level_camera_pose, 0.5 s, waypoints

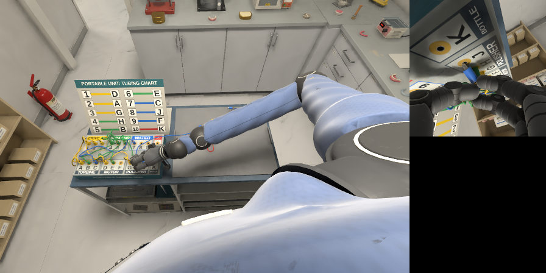R -309 810 376, -80 59 11, -41 -38 -83, 0, tips 0 -9 159, 15 8 160, -15 3 159. Base. Head -25 58. Camera 906, 0 85 52, 100 0 0
R423702344420559511459462417000t500500500i500500500m500500500 B500500500 E500500

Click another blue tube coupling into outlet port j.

R424703344420559512459462417000t500503498i500498499m500498500 E501500
